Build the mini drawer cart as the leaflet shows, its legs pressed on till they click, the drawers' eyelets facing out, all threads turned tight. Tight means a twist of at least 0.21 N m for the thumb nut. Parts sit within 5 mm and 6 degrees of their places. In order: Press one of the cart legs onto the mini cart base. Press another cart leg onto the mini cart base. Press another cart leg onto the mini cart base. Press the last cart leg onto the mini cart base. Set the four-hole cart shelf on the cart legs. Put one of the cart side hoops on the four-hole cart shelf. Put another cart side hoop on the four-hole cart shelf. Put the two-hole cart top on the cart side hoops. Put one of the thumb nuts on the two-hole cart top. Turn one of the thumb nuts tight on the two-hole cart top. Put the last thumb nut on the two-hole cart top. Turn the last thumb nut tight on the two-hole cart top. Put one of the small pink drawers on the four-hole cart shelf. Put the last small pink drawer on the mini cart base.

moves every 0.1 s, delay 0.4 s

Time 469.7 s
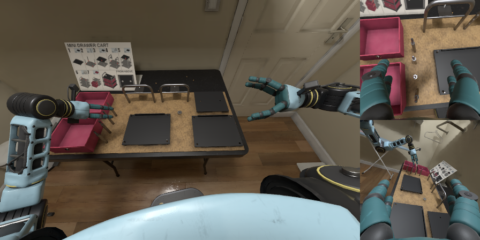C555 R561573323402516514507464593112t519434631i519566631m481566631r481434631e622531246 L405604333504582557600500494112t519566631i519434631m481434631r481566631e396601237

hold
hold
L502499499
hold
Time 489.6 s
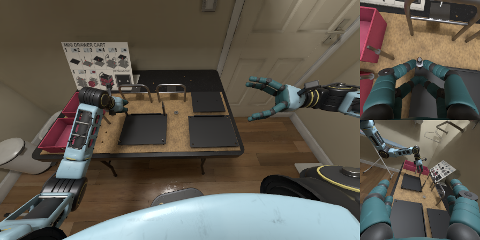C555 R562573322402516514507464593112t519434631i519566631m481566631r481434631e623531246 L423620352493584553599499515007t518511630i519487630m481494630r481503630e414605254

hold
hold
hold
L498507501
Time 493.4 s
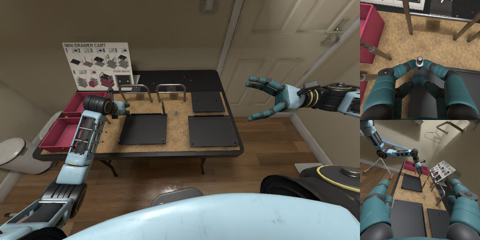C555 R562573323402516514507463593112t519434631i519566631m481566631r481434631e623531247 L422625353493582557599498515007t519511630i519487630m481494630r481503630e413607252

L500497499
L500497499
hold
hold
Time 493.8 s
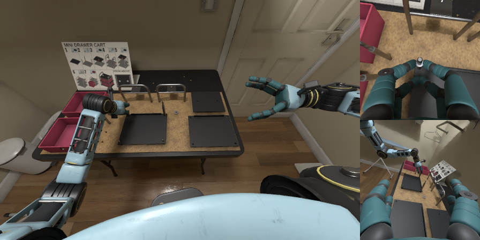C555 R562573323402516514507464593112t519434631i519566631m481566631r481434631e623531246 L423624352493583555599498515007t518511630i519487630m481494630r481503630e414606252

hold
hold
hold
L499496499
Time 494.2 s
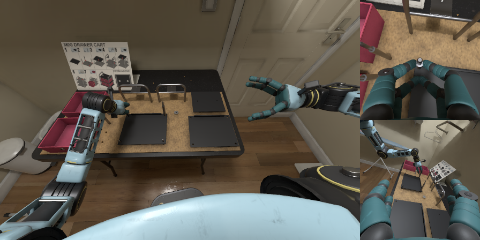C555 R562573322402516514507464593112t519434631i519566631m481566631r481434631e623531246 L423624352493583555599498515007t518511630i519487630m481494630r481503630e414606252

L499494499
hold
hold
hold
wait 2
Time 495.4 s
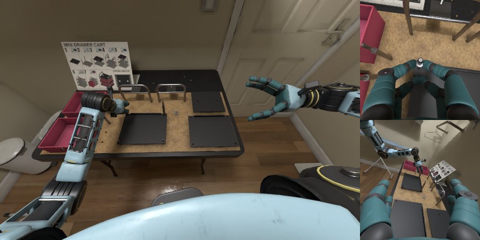C555 R562573322402516514507464593112t519434631i519566631m481566631r481434631e623531246 L423623352493583555599498515007t518511630i519487630m481494630r481503630e414606252

hold
L499501499t500485493i499525488m500523487r500477486
L499502499t500495498i500509497m500508496r500492496
L500503499t500501500i500499500m500499500r500501500
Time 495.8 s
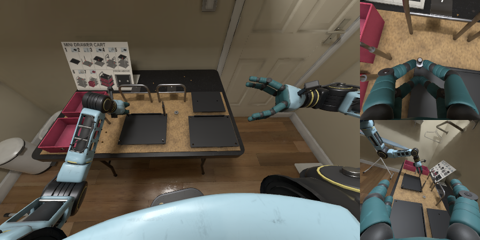C555 R562573322402516514507464593112t519434631i519566631m481566631r481434631e623530246 L423624352493583555599498515007t518511630i519487630m481494630r481503630e414606252

Lt500503500i500497500m500497500r500503500
Lt500505500i500495500m500495500r500505500
L499501499t500515500i500486499m500485500r500518500
Lt500512500i500486499m500485500r500518500
Lt500508500i500493500
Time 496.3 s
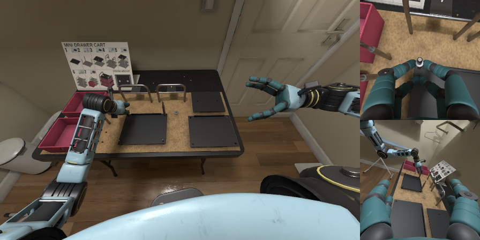C555 R562573322402516514507464593112t519434631i519566631m481566631r481434631e623531246 L423625352493583555599498515012t518513630i519485631m481491631r481506631e414606252

Lt500502501i500499501
Li500502501m500497500
L499494498
L500483496i500501500r500501500
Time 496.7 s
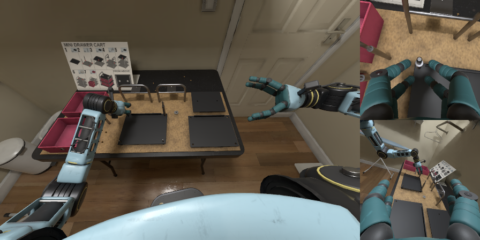C555 R562573322402516514507464593112t519434631i519566631m481566631r481434631e623531246 L423625352493583555599498515036t518525630i519473630m481478631r481522631e414606251

L496469492
L490458489
L479454486499501500500e483487506
L467456483498502500500
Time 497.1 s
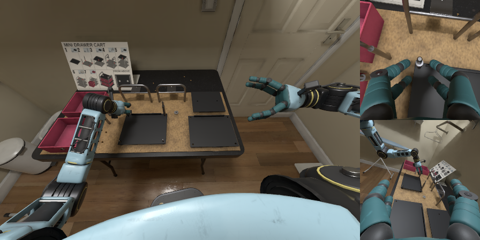C555 R562573322402516514507464593112t519434631i519566631m481566631r481434631e623531246 L423623352493583555599498515035t518525631i519474631m481475631r481524631e414606252

L457469481498503501500
L451490480497503501500
L451512481
L456528483498502501500
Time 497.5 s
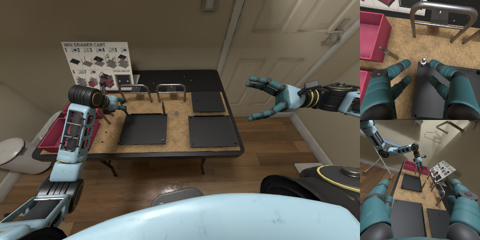C555 R562573322402516514507464593112t519434631i519566631m481566631r481434631e623531246 L418610348494583555599498514035t518525631i519475631m481475631r481525631e410603253

L464533485498502501500
L472530489
L481521492
L490512495
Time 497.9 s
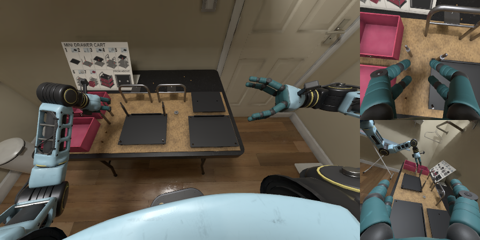C555 R562573322402516514507464593112t519434631i519566631m481566631r481434631e623531246 L404611343495585553599499511035t518525631i519475631m481475631r481525631e404602247

L496505497500500500500
hold
hold
hold
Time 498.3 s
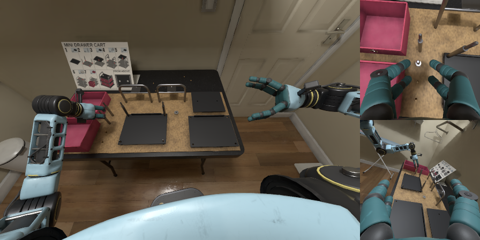C555 R562573322402516514507464593112t519434631i519566631m481566631r481434631e623531246 L397619340495585552600500510035t518525631i519475631m481475631r481525631e402603242

L500508500
L500515501
L500523502
L501525503
L501524503
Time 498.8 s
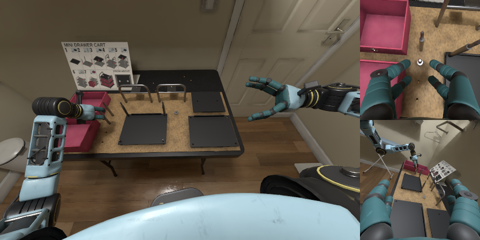C555 R562573322402516514507464593112t519434631i519566631m481566631r481434631e623531246 L396619340495585552600500510035t518525631i519475631m481475631r481525631e402603241

L501520502
L500513501
hold
hold
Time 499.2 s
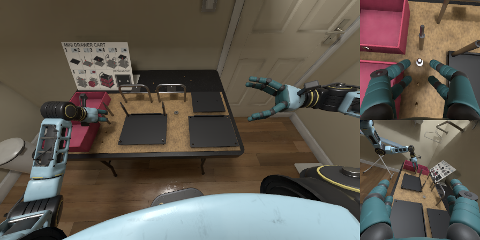C555 R562573322402516514507464593112t519434631i519566631m481566631r481434631e623531246 L397627341495586552600500510035t518525631i519475631m481475631r481525631e404605240

hold
hold
Lt500494500i500505500m500504501r500496501
hold
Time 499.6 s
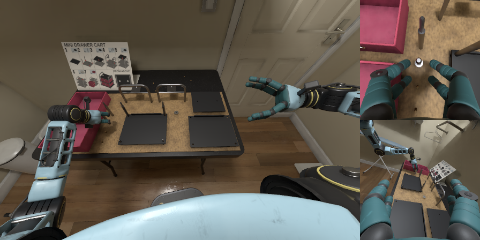C555 R562573322402516514507464593112t519434631i519566631m481566631r481434631e623531246 L397630341495585552600500510035t518525631i519475631m481475631r481525631e405605240

Lt500494500i500505500m500504500r500495500
Lt500494500i500505500m500505500r500494500
Lt500494500i500505500m500506500r500494500
Lt500494500i500505500r500494500
Lt500494500i500505500m500505500r500494500
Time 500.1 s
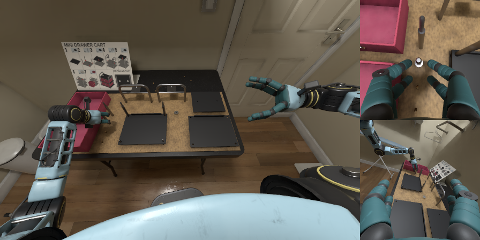C555 R562573322402516514507464593112t519434631i519566631m481566631r481434631e623531246 L397630341495585552600500510025t518520631i519479631m481478631r481521632e405605240

Lt500494500i500505500m500505500r500494500
Lt500494500i500505500m500506500r500494500
Lt500500499i500501500m500505500r500494500
Lm500505500r500494500
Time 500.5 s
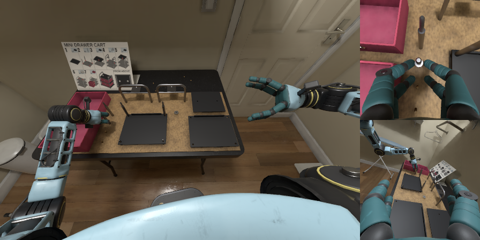C555 R562573322402516514507464593112t519434631i519566631m481566631r481434631e623531246 L397630341495585552600500510013t518513631i519484631m481484631r481515631e405605240

Li500501499m500506500r500494500
L500500499
Lt500496499i500508498m500505498r500494498
Lt500488495i500520492m500516491r500483490
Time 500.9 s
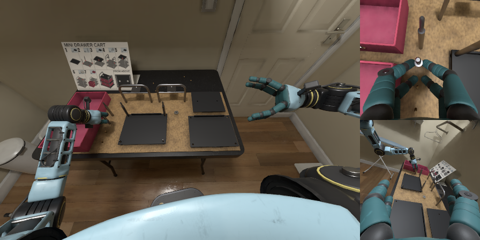C555 R562573322402516514507464593112t519434631i519566631m481566631r481434631e623531246 L397630341495585552600500510012t518512631i519484632m481490631r481508631e405605240

Lt500481490i500530483m500527482r500473481
L500498499t500478488i500532480m500529479r500470478
L500491499i500532481m500529480
L501482499500501500500
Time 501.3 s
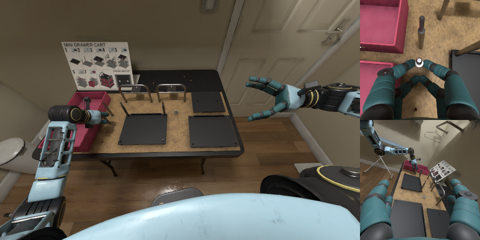C555 R562573322402516514507464593112t519434631i519566631m481566631r481434631e623531246 L397630341495585552600500510009t518512631i519486631m481493631r481505631e405605240

L508475496500504500500
L519471492500507500500
L533476486500512500500e495498497
L544483482500517500500
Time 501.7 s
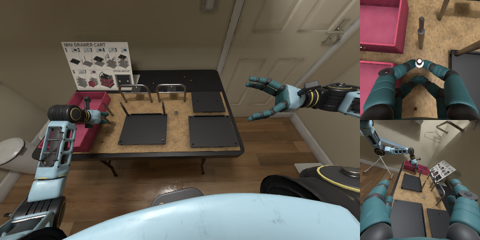C555 R562573322402516514507464593112t519434631i519566631m481566631r481434631e623531246 L397628341495585552600500510007t518510630i519487631m481494630r481504630e404605240

L551490479500520500500
L555493478500521499500
L556493478499521499500
L557494478499522499500
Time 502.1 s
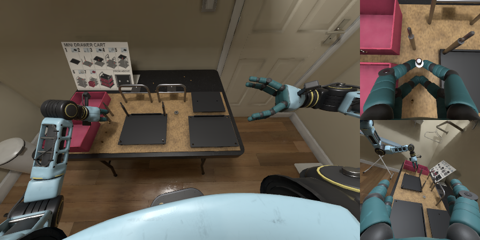C555 R562573322402516514507464593112t519434631i519566631m481566631r481434631e623531246 L405621338500585552600501499007t518510630i519487631m481494630r481504630e403604239

L557494478499522499500
L557494478500522499500
L557494477500522499500
L556494477500522499500
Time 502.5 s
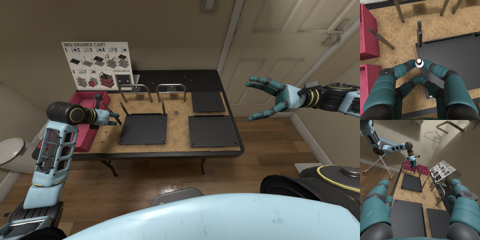C555 R562573322402516514507464593112t519434631i519566631m481566631r481434631e623531246 L423618332511586551597501477007t518510630i519487631m481494630r481504630e404606237

L557494477500522499500
L557493478499522499500
L557493478499522499500
L556494478500522499500
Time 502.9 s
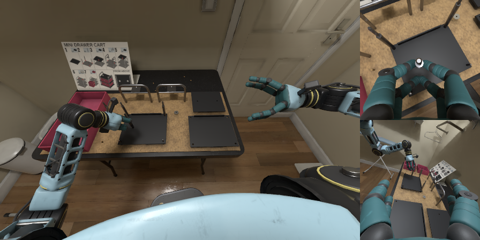C555 R562573323402516514507464593112t519434631i519566631m481566631r481434631e623531246 L441617325523585547589501455007t518510630i519487631m481494630r481504630e406607237

L556496478500521499500
L552500479500520499500
L540508484500515500500
L525515489500510500500
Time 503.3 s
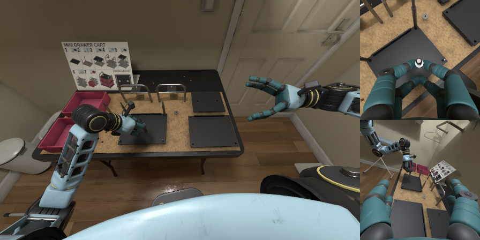C555 R562573323402516514507464593112t519434631i519566631m481566631r481434631e623531246 L459615319533586540577500436007t518510630i519487631m481494630r481504630e410608240

L512514494
hold
L501504498500501499500
hold
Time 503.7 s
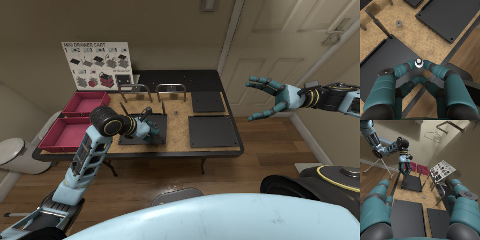C555 R562573323402516514507464593112t519434631i519566631m481566631r481434631e623531246 L473616314539586533564501423007t518510630i519487631m481494630r481504630e413610242

hold
hold
L500504499
L501508499501500500500
